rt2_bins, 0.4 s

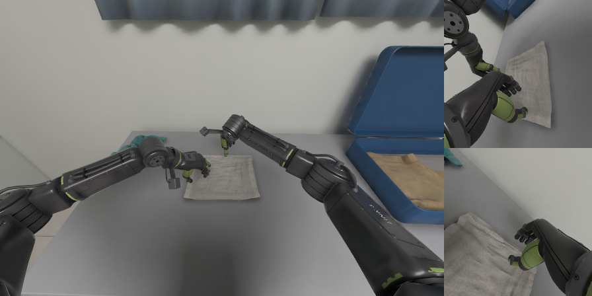R 649 -13 841, 0 1 -100, 100 10 0, 41, tips 15 19 125, 21 75 126, 4 75 125, -13 75 122, -28 77 109. L 488 93 848, 14 3 -99, -49 87 -4, 41, tips 15 -19 124, 21 -75 126, 4 -75 125, -13 -76 122, -28 -77 109. Base. Head 0 42. Camera 107 1 1342, 74 0 -67, 0 -100 0

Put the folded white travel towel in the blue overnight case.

0 132 139 105 128 127 125 145 128 128 128 128 128 128 128 128 128 128 128 128 128 128 128 110 83 109 137 122 83 145 128 128 128 128 128 128 128 128 128 128 128 128 128 128 128 128 128 128 128 128
